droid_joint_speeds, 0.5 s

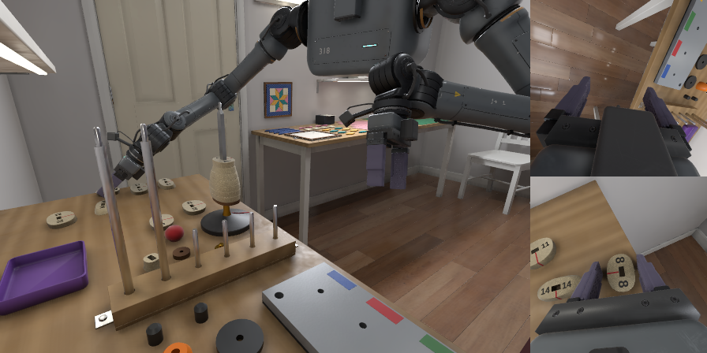R joints 20 49 -38 82 -7 -49 -100, 610 -482 20, 64 -37 -67, -50 -87 0, 60. L joints -1 43 -43 142 30 -108 111, 329 224 123, 31 18 -93, 95 -10 30, 94. Torso joints 425. Base. Camera 854 386 297, -70 -64 -31, -67 74 -2

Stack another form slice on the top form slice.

[0.00, 0.00, -0.01, -0.01, 0.02, 0.01, 0.00, 0.53, 0.00, 0.00, 0.00, 0.00, 0.00, 0.00, 0.00, 0.00, 0.000, 0.000, 0.000, 0.000]
